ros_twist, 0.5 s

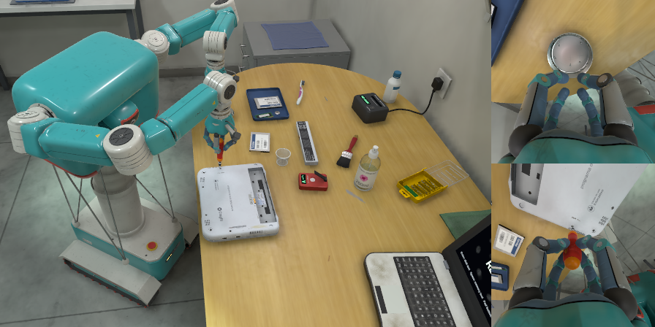R 477 17 877, -2 0 -100, -97 -25 2, 17, tips 0 -15 121, 14 0 122, 0 15 122, -16 0 122. L 313 290 840, 0 0 -100, 57 -82 0, 22, tips 0 18 123, 18 0 123, 0 -18 123, -18 0 123. Base. Camera 921 -764 1674, -30 65 -69, 90 44 3

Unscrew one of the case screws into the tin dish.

right_twist: {linear: {x: 0.000, y: -0.001, z: 0.000}, angular: {x: 0.02, y: -0.01, z: 1.33}}
right_gripper: {position: 0.002}
right_thumb: {thumb_x: 0.000, thumb_y: 0.000, thumb_z: 0.000}
right_index: {index_x: 0.000, index_y: 0.000, index_z: -0.002}
right_middle: {middle_x: 0.000, middle_y: 0.000, middle_z: 0.000}
right_ring: {ring_x: 0.000, ring_y: 0.000, ring_z: 0.000}
left_twist: {linear: {x: 0.000, y: 0.000, z: 0.000}, angular: {x: 0.00, y: 0.00, z: 0.00}}
left_gripper: {position: 0.022}
left_thumb: {thumb_x: 0.000, thumb_y: 0.000, thumb_z: 0.000}
left_index: {index_x: 0.000, index_y: 0.000, index_z: 0.000}
left_middle: {middle_x: 0.000, middle_y: 0.000, middle_z: 0.000}
left_ring: {ring_x: 0.000, ring_y: 0.000, ring_z: 0.000}
cmd_vel: {linear: {x: 0.000, y: 0.000}, angular: {z: 0.000}}
